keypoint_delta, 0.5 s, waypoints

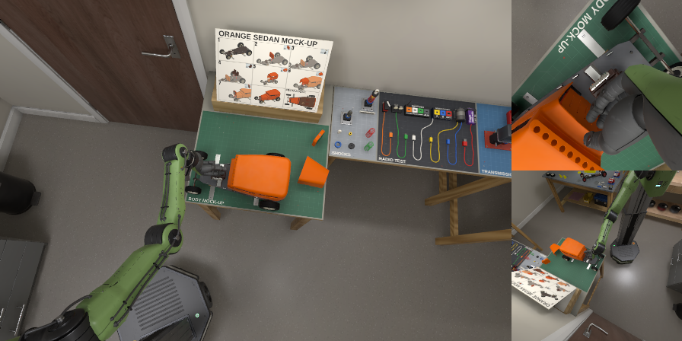R -129 1224 335, 93 37 4, -37 93 1, 13, tips 15 33 125, 23 60 125, 6 61 125, -10 41 66. Base. Camera 2220, 0 97 26, 100 0 0

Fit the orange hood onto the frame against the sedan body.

R487486505501497502497505503t500500500i500501500m500500500r500500500
